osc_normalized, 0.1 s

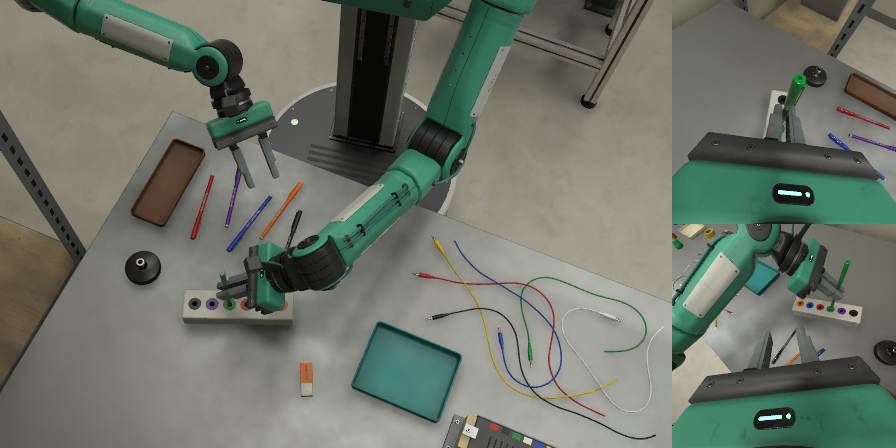R 506 -111 1026, 60 50 -63, 62 -78 -4, 36. L 693 -133 927, 19 -77 -61, -97 -23 0, 7. Camera 1155 126 2266, -43 -6 -90, -22 97 4

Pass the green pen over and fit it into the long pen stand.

[0.000, 0.000, 0.000, 0.000, 0.000, 0.000, 0.35, 0.004, 0.000, -0.014, 0.000, 0.000, 0.000, 1.00]
